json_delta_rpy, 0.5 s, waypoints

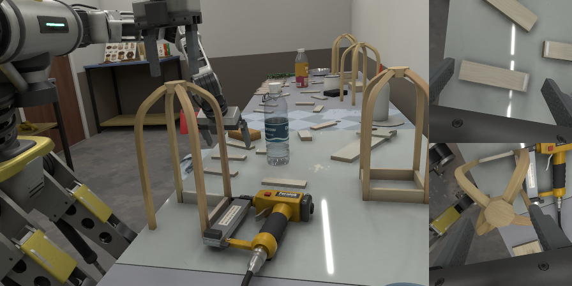R 358 -85 305, 0 0 -100, 94 -35 0, 70. L 430 255 53, 17 47 -87, 94 -35 0, 110. Base. Camera 474 -738 359, -8 95 -29, 99 5 -9

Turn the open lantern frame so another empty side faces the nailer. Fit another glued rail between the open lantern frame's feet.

{"right": {"position": {"x": -1.9, "y": 0.1, "z": -33.9}, "rotation": {"roll": 0.0, "pitch": -0.1, "yaw": -0.5}}, "left": {"position": {"x": -4.0, "y": 1.3, "z": -31.4}}}
